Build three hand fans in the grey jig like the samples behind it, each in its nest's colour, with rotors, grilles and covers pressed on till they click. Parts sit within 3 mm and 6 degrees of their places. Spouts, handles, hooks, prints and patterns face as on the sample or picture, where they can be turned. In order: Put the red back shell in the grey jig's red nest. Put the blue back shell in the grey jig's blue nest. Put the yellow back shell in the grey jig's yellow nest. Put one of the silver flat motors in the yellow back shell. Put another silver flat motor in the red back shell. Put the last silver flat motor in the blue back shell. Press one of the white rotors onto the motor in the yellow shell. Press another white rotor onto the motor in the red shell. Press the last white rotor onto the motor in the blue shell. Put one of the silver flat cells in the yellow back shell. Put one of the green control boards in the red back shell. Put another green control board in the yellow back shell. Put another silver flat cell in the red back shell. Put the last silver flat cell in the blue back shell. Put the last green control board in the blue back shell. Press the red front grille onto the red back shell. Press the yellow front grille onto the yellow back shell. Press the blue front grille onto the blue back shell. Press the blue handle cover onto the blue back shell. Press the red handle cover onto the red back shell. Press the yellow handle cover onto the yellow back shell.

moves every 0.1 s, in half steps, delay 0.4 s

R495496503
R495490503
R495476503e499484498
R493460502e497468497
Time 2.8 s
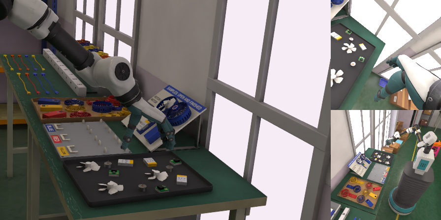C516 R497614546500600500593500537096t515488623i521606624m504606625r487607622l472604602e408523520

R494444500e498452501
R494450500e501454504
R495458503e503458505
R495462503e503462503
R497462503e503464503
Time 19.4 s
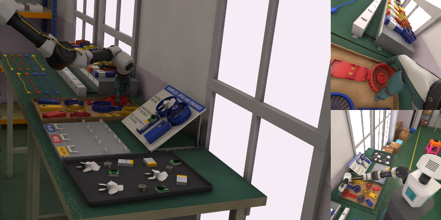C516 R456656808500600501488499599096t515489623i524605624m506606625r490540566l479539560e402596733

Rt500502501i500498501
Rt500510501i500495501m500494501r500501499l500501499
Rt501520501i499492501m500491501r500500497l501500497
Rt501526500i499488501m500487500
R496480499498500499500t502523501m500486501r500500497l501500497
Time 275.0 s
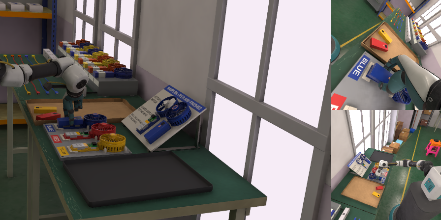C516 R420653700509600504465499594037t516519624i523571626m507571624r490543556l478542551e366595627

R472488598497500505500
R478494606
R494504608
R508514602
R516522595500500500500
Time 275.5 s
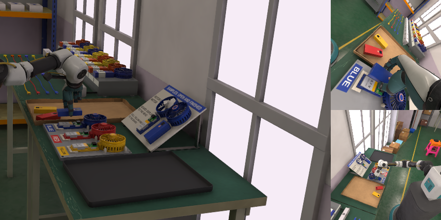C516 R417646710508600504465499594037t516519624i523571626m506571624r490543556l478542551e366597631

R517528583
R510530555
R504528524
R499520502
R499508498
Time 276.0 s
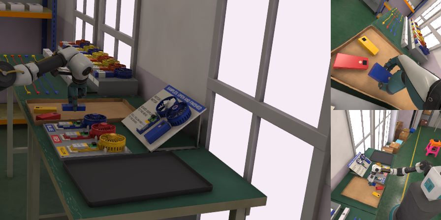C516 R418651738505600503465499594037t517519624i523571626m506571624r490543556l478542551e362605670

R497502497
hold
R498498501
hold
hold
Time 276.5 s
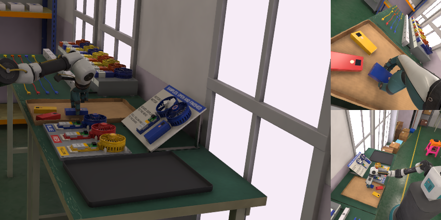C516 R419656741506600503465499594037t517519624i523571626m506571624r490543556l478542551e362605675

hold
Rt502532491
hold
R497494497
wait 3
R498504499497500505500
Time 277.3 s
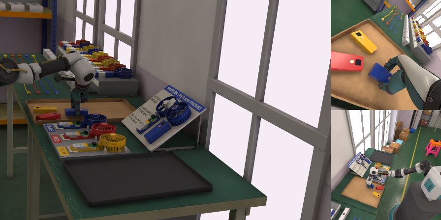C516 R419656741506600503465499594037t517519624i523571626m506571624r490543556l478542551e361605675

R498510499495500509500
R498510501495500509500
R498508501
R498504499499500502500t501532490
hold
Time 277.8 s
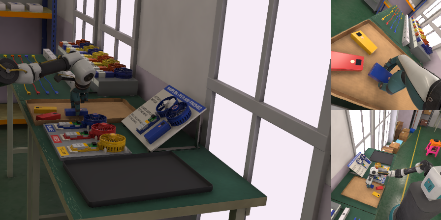C516 R419656741505600502465500594037t517519624i523571626m506571624r490543556l478542551e362604675

R499498498
hold
hold
hold
Rt501525494i499488497m500489497
